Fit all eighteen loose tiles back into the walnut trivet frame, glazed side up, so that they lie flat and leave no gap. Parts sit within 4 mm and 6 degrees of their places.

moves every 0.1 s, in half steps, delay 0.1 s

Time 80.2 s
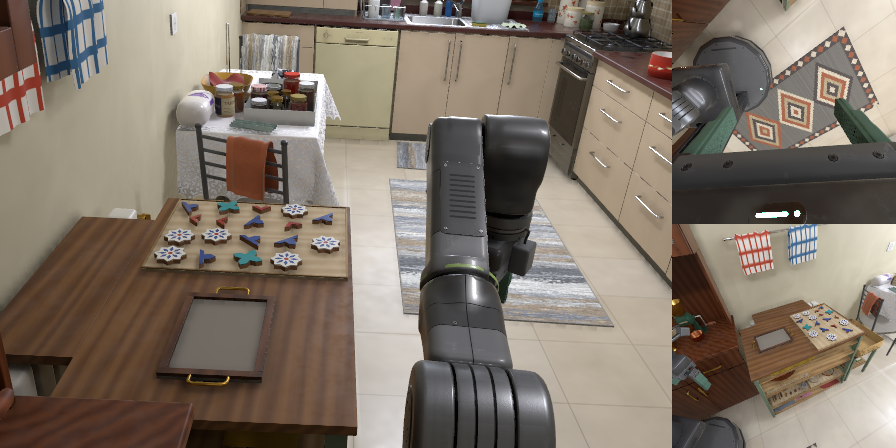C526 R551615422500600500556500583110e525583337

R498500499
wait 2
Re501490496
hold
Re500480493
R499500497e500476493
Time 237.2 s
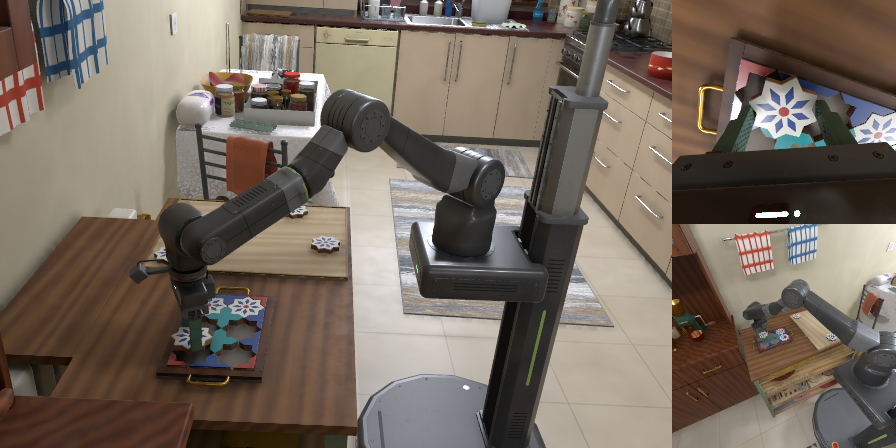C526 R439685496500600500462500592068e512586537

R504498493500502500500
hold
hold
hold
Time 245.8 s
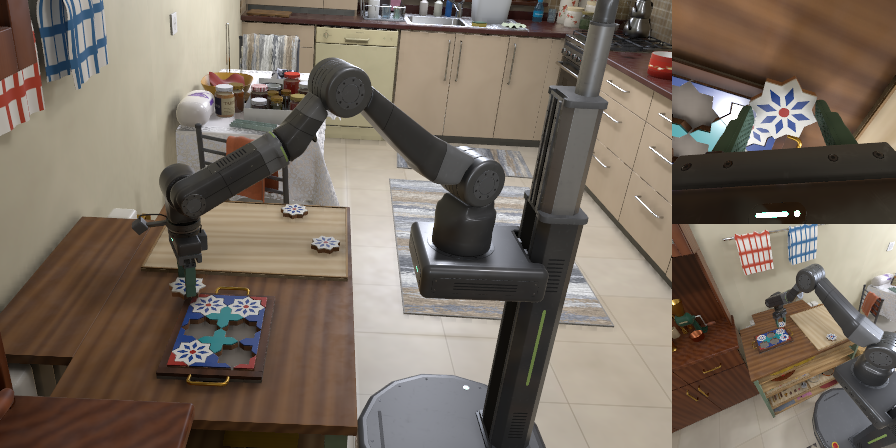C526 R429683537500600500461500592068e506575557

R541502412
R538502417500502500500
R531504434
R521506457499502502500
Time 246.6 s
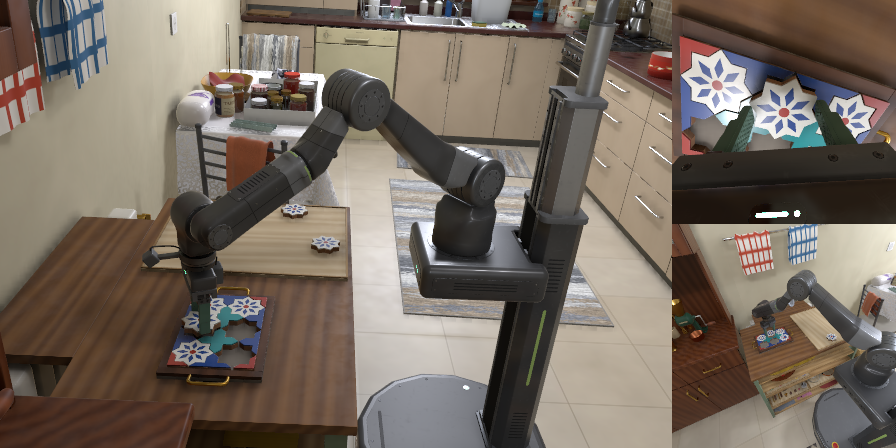C526 R439685514500600500463500593068e512577546

hold
hold
R502496504
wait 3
R502500501501500498500
R502504501501498496500
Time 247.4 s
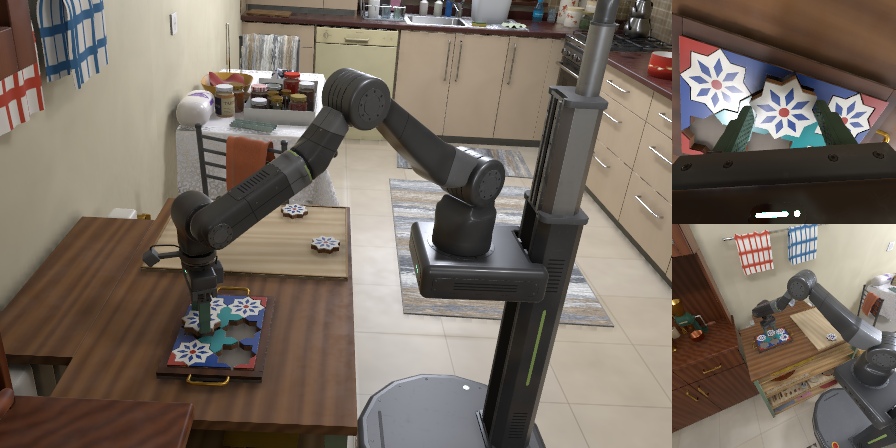C526 R439685514500600500463500593068e511577546

R499504502
R501504503
R503504502
R503504502
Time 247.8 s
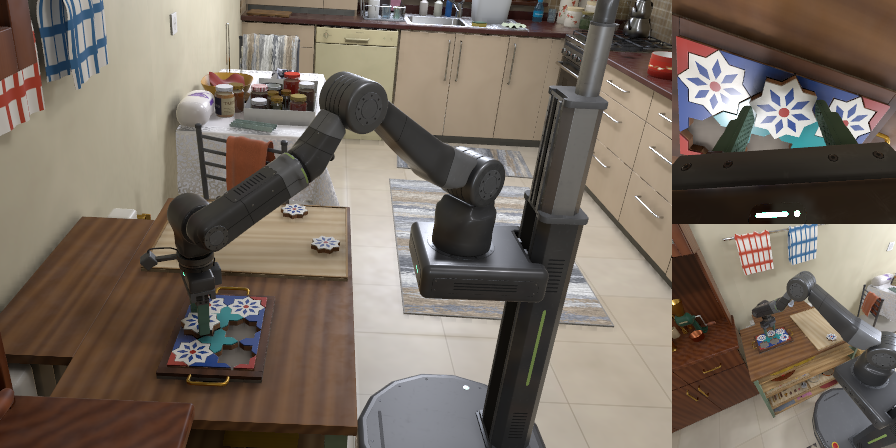C526 R439687514502600500462500593068e510579546

R502504501
R502504501
R502504501
R501504503500500500510
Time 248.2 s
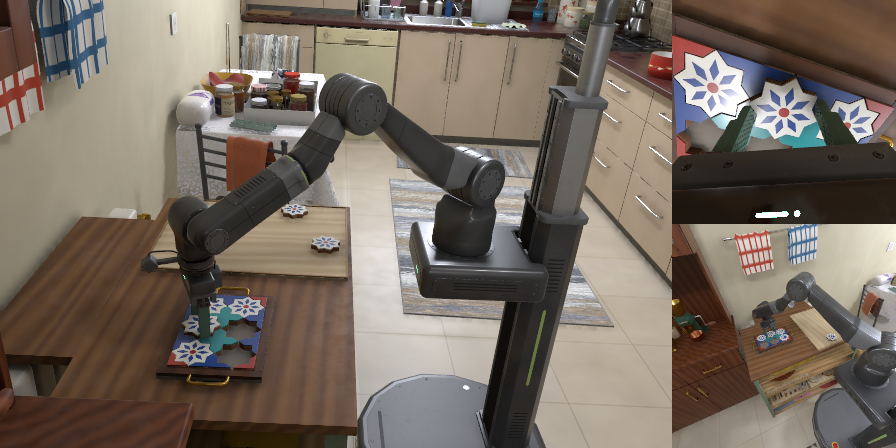C526 R439688514502600500462500593068e510580546

R501502503500500500507
hold
hold
hold
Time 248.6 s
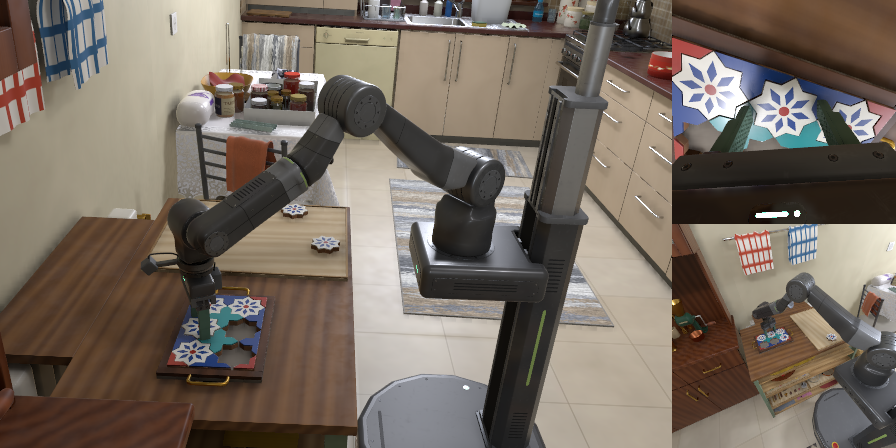C526 R439689514502600500462500593078e510580545

hold
hold
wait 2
R506486516499502502500
R511476534
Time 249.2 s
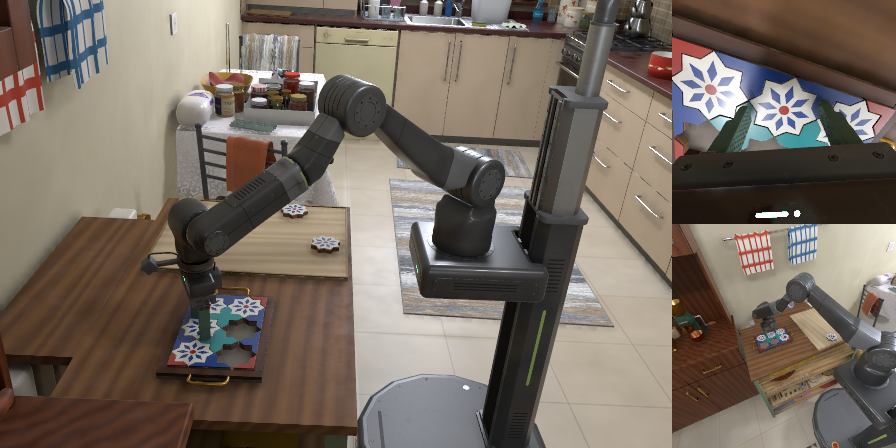C526 R439689515502600500462500593075e510579546

R519474563
R525480586500502500500
R528484602
R530486606500502500500
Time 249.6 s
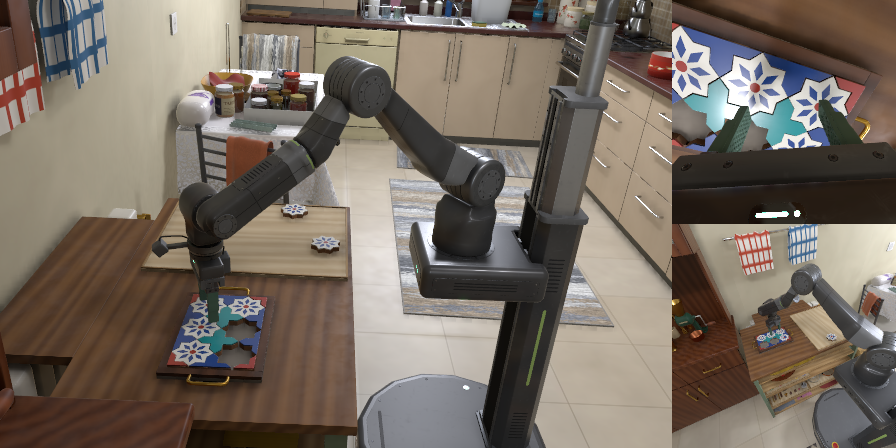C526 R443684529501600500464500593075e513568555

R530490606
R530492606502502501500
R529492608
R531492609500502500500
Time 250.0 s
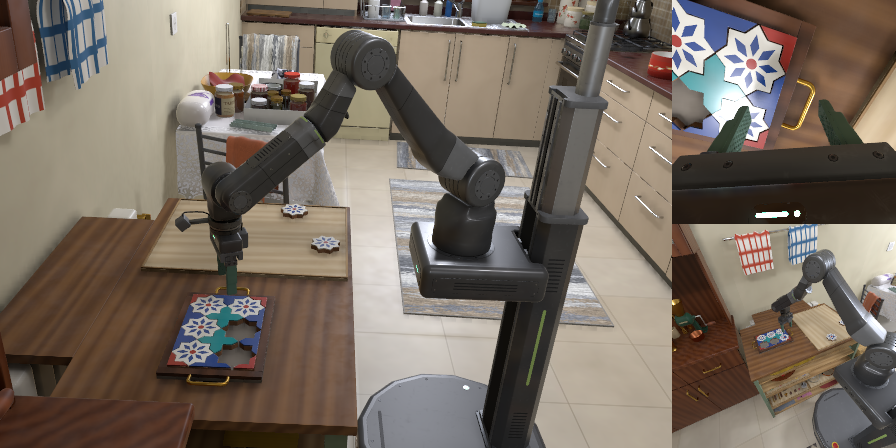C526 R449682552500600500465500594075e516559567

R532494607
R530496606500502500500
R530498606502502501500
R531498609503502499500
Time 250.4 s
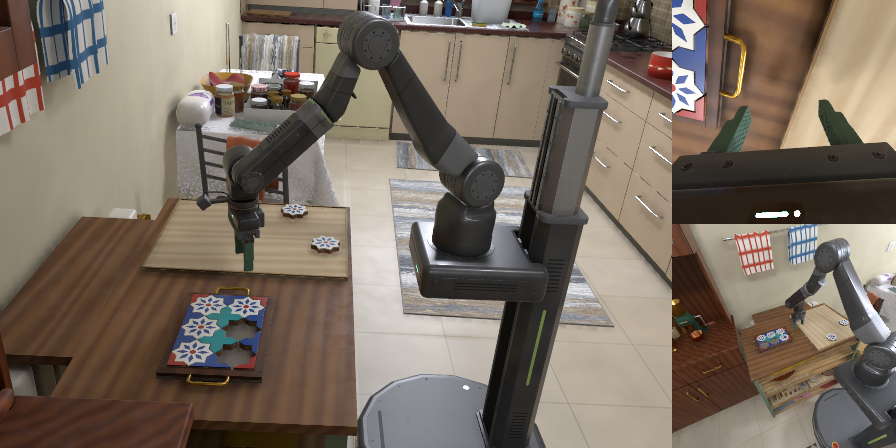C526 R456682575500600499466501594075e518553580

R532498607501502498500
R530498606500502500500
R530498606500504500500
R530500606
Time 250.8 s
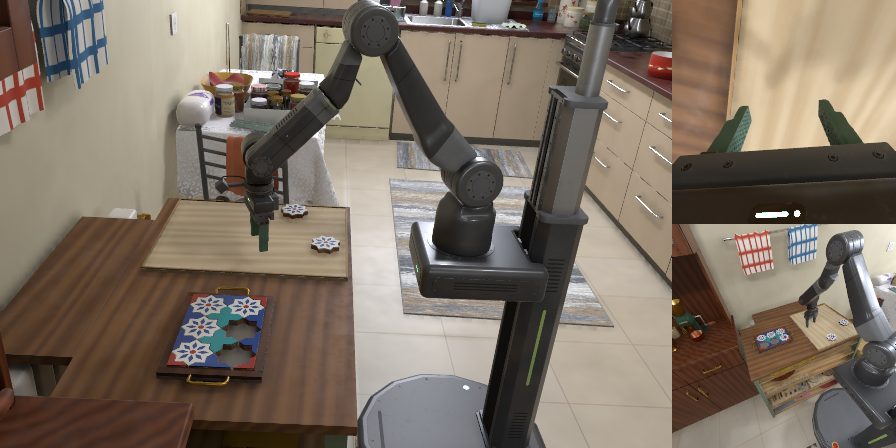C526 R462682598500600500467501595075e519550592

R530500606
R530500606502502501500
R530502606
R530504606
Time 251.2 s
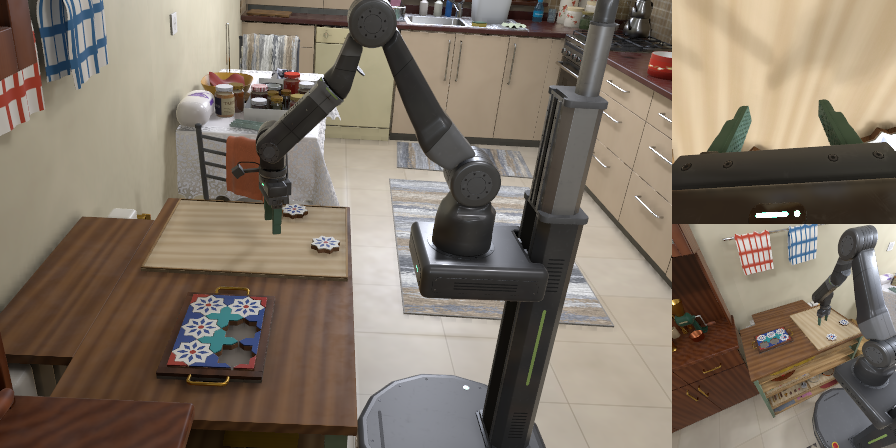C526 R468682622500600499469501595075e520549605

R530504606501502498500
R530504606
R530506604502502501500
R527510597502502501500
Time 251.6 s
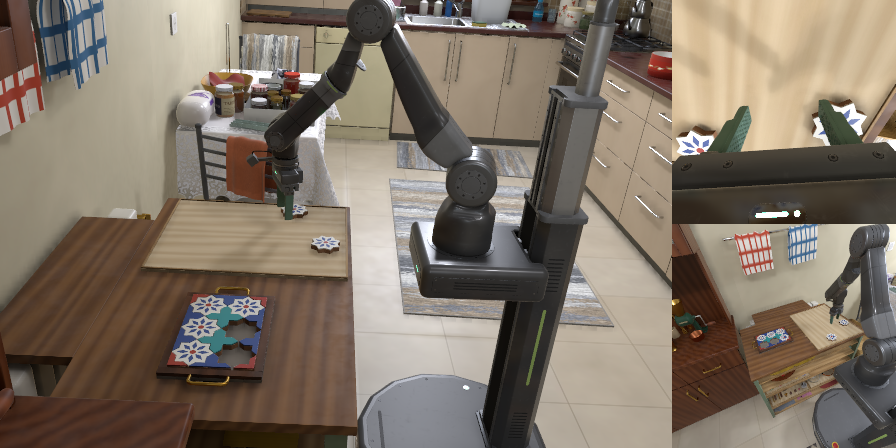C526 R475683645501600499470501595075e521550618

R523512578
R517514554500502500500
R510508528
hold
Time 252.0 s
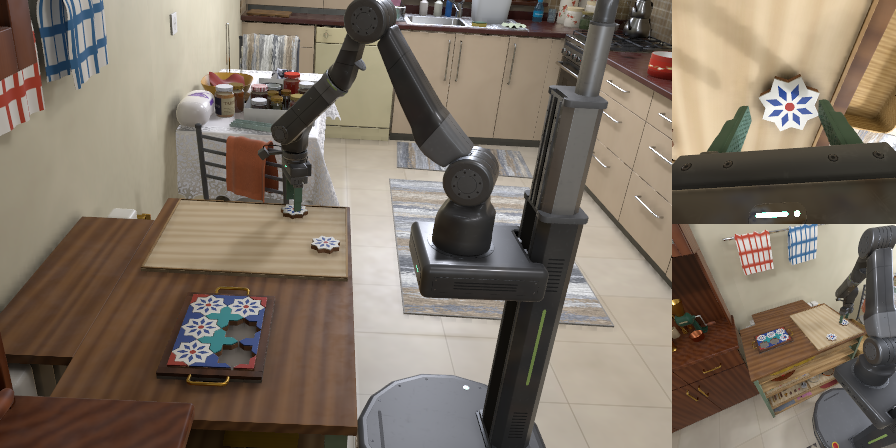C526 R479686660500600499472501596075e521552626

hold
hold
hold
hold
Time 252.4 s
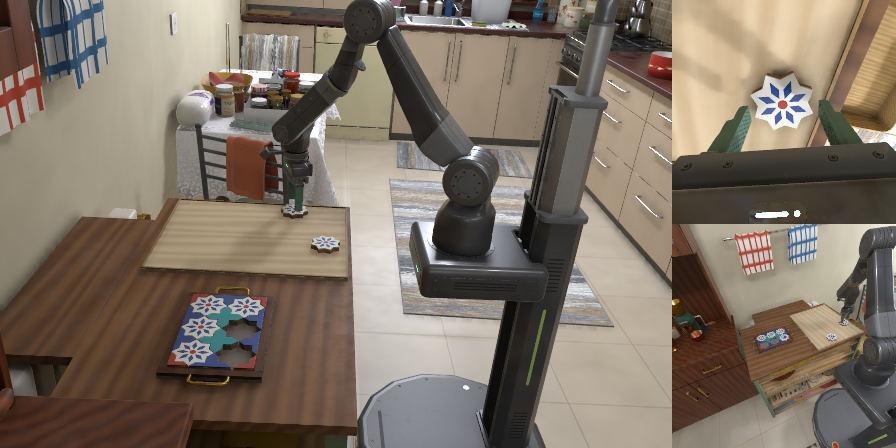C526 R479686660500600499472501596075e521552626

R501500496
R502500494
hold
hold
hold
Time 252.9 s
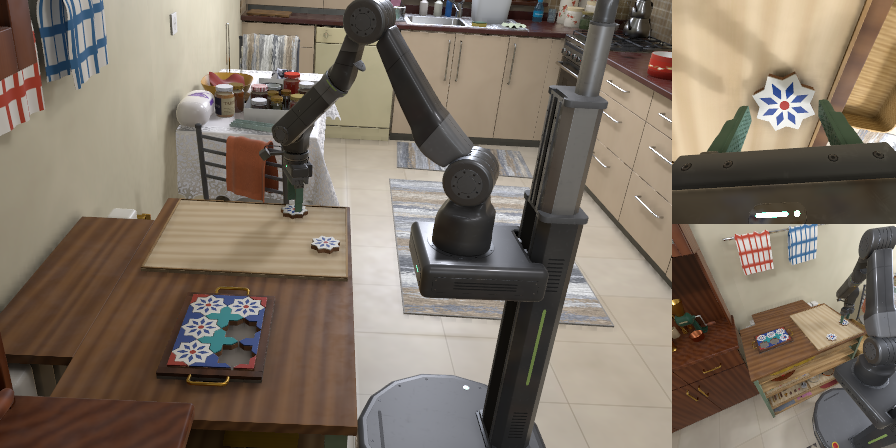C526 R479686660500600499471501596075e521552626

R500506500
R500514500502502501500
R501516498
R504514498
R503508499
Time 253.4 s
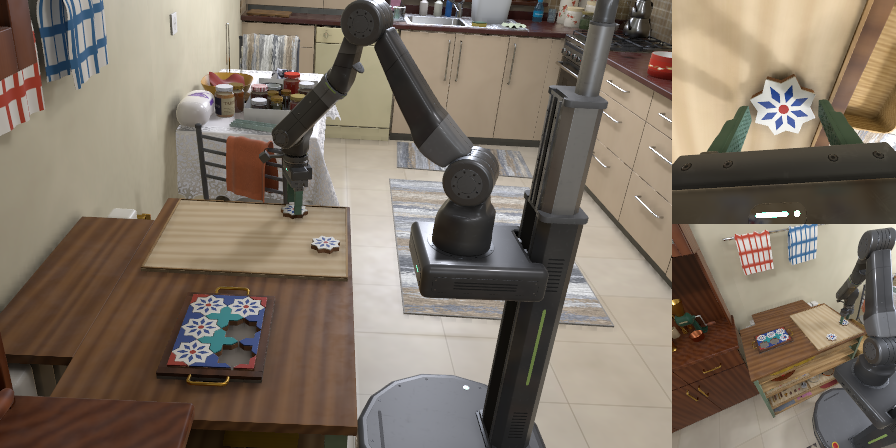C526 R479689660500600500472500596075e519554626

R501504498
hold
R501500498
R503498499500500500484
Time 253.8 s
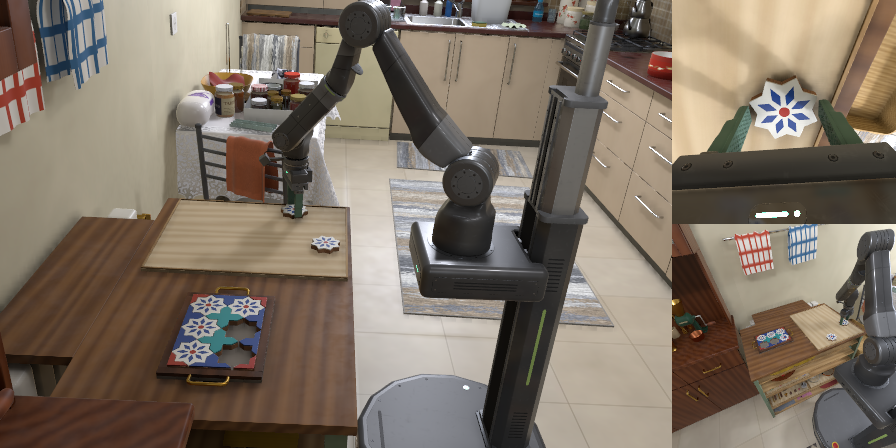C526 R479690660500600500472500596075e518555627

hold
R501498498
hold
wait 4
R501480498
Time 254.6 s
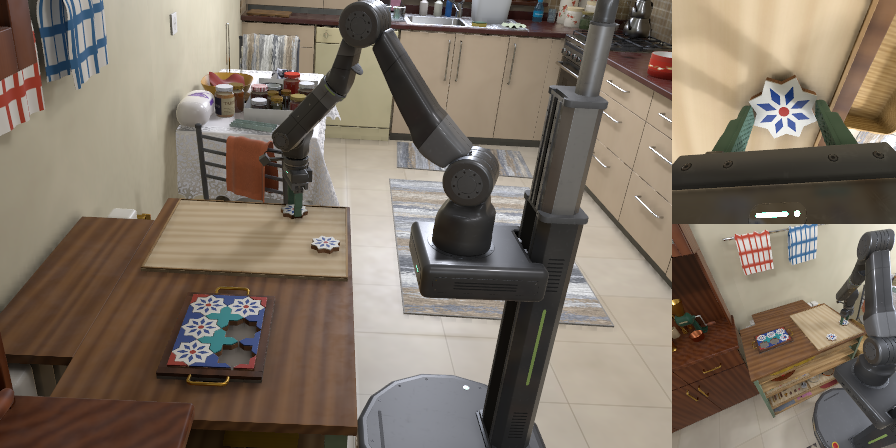C526 R479690660500600500472500596068e518554627

R499462490
R496464455500498500500
R493480416
R487490396500498500500
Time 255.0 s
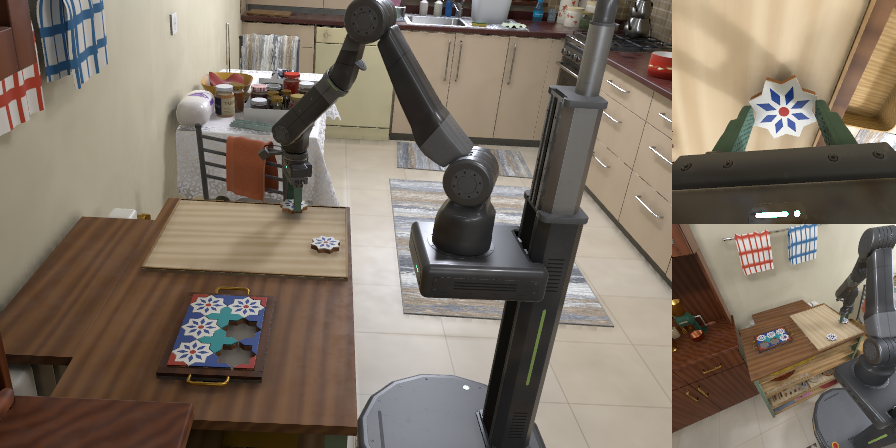C526 R478685654500600500472500596068e521550620

R486494390500498500500
R489494390500498500500
R489494390
R489496390499498502500
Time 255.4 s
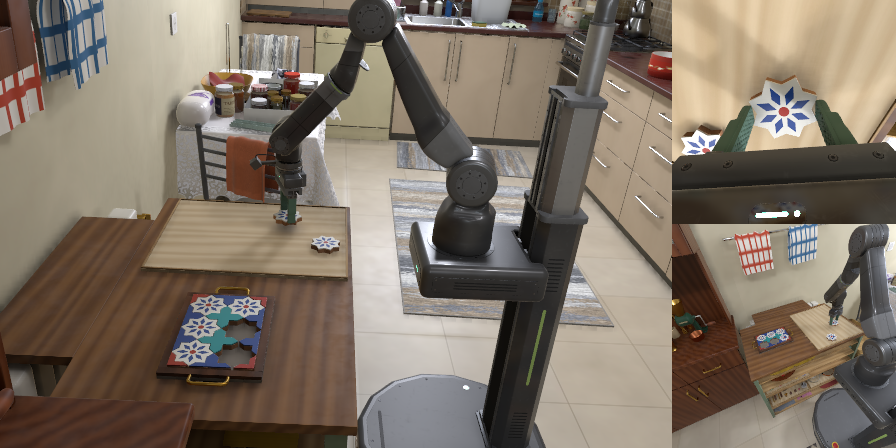C526 R475683630500600501470499596068e522548606

R486496390
R486496390498498499500
R487498389498498499500
R486498390
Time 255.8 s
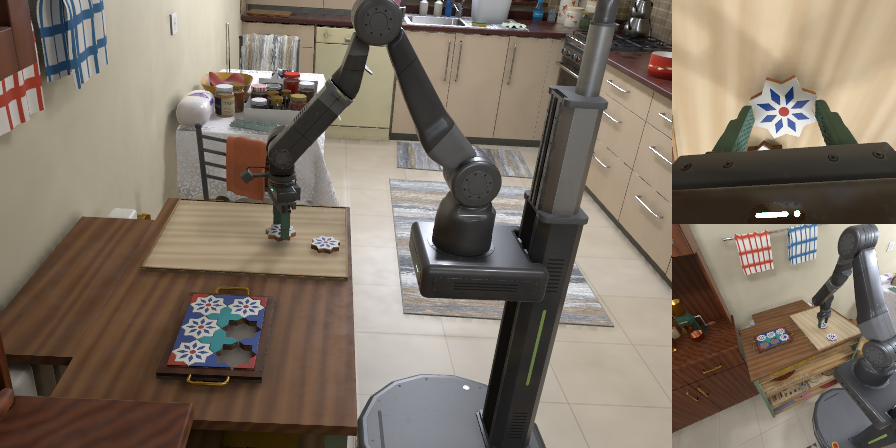C526 R472683606500600501469499595068e522548592

R488498391499498502500
R488498391
R488498391498498499500
R485498392498496499500
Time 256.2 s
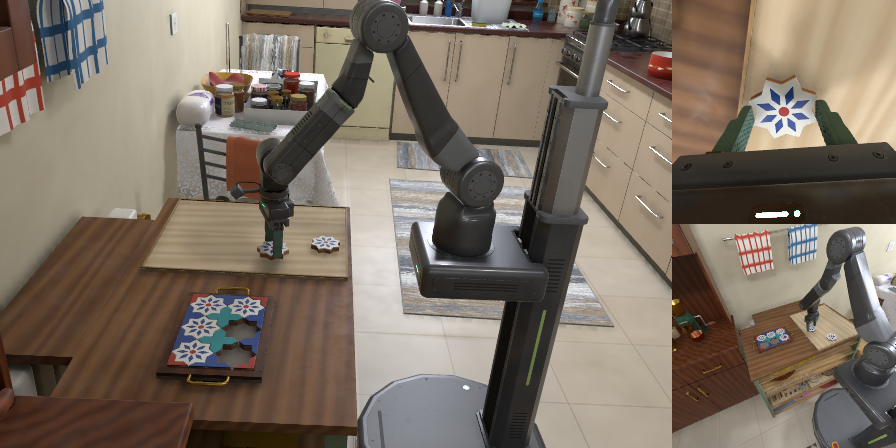C526 R469683582500600501468499595068e523549579

R485500392
R488500391499498502500
R488500391
R488498391
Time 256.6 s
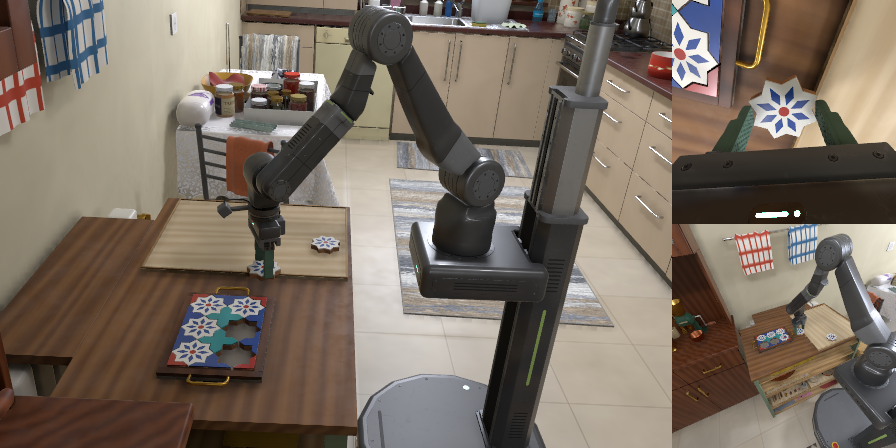C526 R465683559500600501466499594068e523553567

R487500393498498499500
R487500393498496499500
R487500393
R487500396499498502500
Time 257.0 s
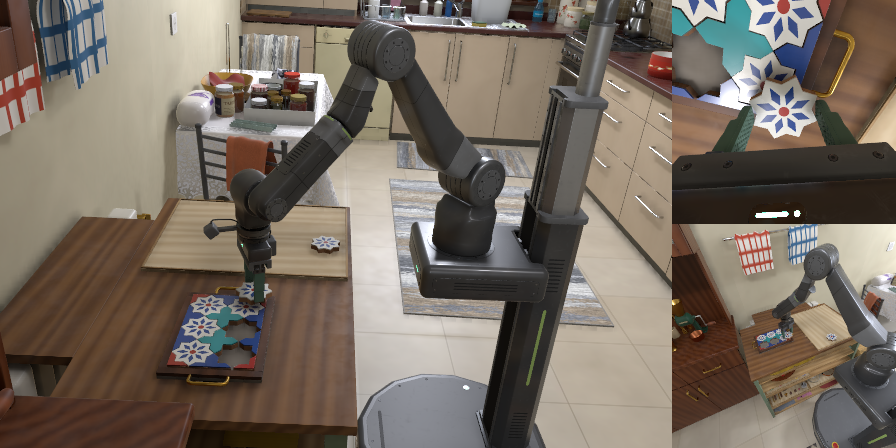C526 R462684535500600500465500594068e523559555

R489502404
R492504425497498501500
R494504448
R498502474
